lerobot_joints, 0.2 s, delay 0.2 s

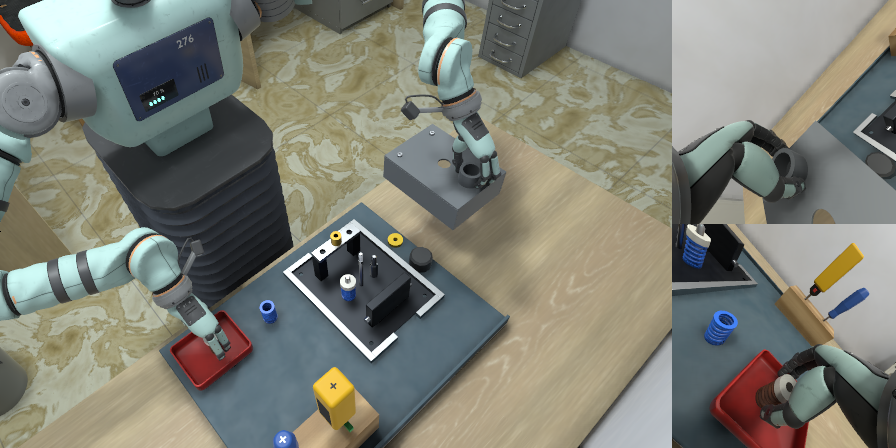R joints 36 62 -60 129 44 -89 104, 403 -203 57, 0 0 -100, 100 0 0, 40, tips 13 13 104, 18 66 105, 3 66 105. L joints 78 79 -73 109 82 -69 76, 544 290 224, -3 0 -100, -100 0 3, 32, tips 12 -17 104, 17 -61 105, 3 -62 105. Torso joints 252. Base. Camera 864 -262 877, -49 37 -79, 66 75 -5
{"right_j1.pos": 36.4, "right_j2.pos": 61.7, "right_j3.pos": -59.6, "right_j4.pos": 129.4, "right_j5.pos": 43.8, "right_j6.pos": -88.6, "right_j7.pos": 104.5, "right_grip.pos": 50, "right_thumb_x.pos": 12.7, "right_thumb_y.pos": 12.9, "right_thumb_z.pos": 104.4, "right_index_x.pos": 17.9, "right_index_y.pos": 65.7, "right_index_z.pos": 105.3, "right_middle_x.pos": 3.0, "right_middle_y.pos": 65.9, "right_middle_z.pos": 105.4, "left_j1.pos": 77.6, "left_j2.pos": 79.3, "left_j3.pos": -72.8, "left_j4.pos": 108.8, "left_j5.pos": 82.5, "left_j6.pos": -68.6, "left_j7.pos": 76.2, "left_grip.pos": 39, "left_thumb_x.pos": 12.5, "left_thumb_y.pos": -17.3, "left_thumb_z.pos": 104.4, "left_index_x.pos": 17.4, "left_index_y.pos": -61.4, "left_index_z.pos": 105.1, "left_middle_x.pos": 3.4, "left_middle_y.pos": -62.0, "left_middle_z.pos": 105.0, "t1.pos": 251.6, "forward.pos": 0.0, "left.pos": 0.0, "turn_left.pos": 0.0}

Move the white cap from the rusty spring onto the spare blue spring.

{"right_j1.pos": 37.5, "right_j2.pos": 62.8, "right_j3.pos": -58.3, "right_j4.pos": 131.1, "right_j5.pos": 46.9, "right_j6.pos": -90.4, "right_j7.pos": 104.9, "right_grip.pos": 27, "right_thumb_x.pos": 12.8, "right_thumb_y.pos": 21.6, "right_thumb_z.pos": 104.4, "right_index_x.pos": 17.7, "right_index_y.pos": 54.7, "right_index_z.pos": 105.5, "right_middle_x.pos": 3.0, "right_middle_y.pos": 55.5, "right_middle_z.pos": 105.5, "left_j1.pos": 77.7, "left_j2.pos": 79.3, "left_j3.pos": -72.8, "left_j4.pos": 108.7, "left_j5.pos": 82.9, "left_j6.pos": -68.9, "left_j7.pos": 76.0, "left_grip.pos": 21, "left_thumb_x.pos": 15.8, "left_thumb_y.pos": -47.3, "left_thumb_z.pos": 93.3, "left_index_x.pos": 16.8, "left_index_y.pos": -41.5, "left_index_z.pos": 99.2, "left_middle_x.pos": 3.3, "left_middle_y.pos": -52.0, "left_middle_z.pos": 102.5, "t1.pos": 251.7, "forward.pos": 0.2, "left.pos": -0.1, "turn_left.pos": 0.0}
